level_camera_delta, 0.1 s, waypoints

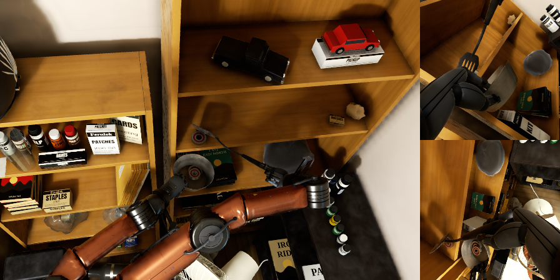R 262 1006 532, -78 22 58, 38 91 17, 1, tips 17 32 105, 20 63 109, 6 27 73, -9 36 47. L 23 1145 520, 30 86 42, -52 51 -68, 0, tips 12 -33 104, 18 -43 106, 2 -42 105, -10 -46 101. Camera 2214, 8 85 52, 100 -10 0

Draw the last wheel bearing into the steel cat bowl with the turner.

R495497490500492498499t500520492i498480497m500499498r500500501 L500499500501501500501t503468482i498520490m503510494r500503499
